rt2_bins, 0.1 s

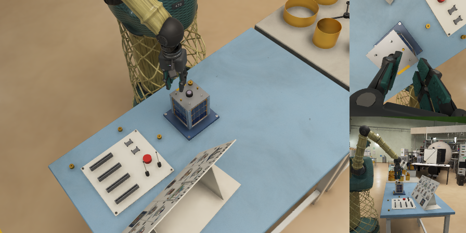R 599 -232 1100, 0 0 -100, -72 -70 0, 34. Base. Camera 1339 -562 2056, -53 22 -82, 49 87 -8

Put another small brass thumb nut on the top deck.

0 131 119 124 129 128 159 177 128 128 128
